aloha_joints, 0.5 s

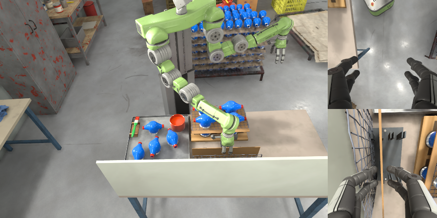R joints -10 35 37 26 138 122 -2, 649 -101 222, -1 0 -100, -86 50 0, 20, tips 18 -18 146, 18 18 147, -18 20 146, -18 -19 146. L joints 68 8 86 20 64 -152 -35, 262 645 343, 1 -1 -100, -87 50 -1, 111, tips 18 64 147, 18 -64 146, -18 -64 147, -18 64 147. Torso joints 776. Base. Camera 1199 -637 1396, -65 23 -73, 46 88 -12
[1.193, 0.136, 1.507, 0.352, 1.119, -2.653, -0.605, 0.88, 0.018, 0.064, 0.147, 0.018, -0.064, 0.146, -0.018, -0.064, 0.147, -0.018, 0.064, 0.147, -0.167, 0.615, 0.648, 0.449, 2.409, 2.124, -0.036, 0.16, 0.018, -0.018, 0.146, 0.018, 0.018, 0.147, -0.018, 0.020, 0.146, -0.018, -0.019, 0.146, 0.776, 0.000, 0.000, 0.000]

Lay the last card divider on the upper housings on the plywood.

[1.193, 0.136, 1.507, 0.352, 1.119, -2.653, -0.605, 0.89, 0.018, 0.064, 0.147, 0.018, -0.064, 0.146, -0.018, -0.064, 0.147, -0.018, 0.064, 0.147, -0.167, 0.615, 0.649, 0.450, 2.410, 2.124, -0.036, 0.03, 0.018, -0.010, 0.146, 0.018, 0.009, 0.147, -0.018, 0.012, 0.146, -0.018, -0.011, 0.146, 0.776, 0.000, 0.000, 0.000]
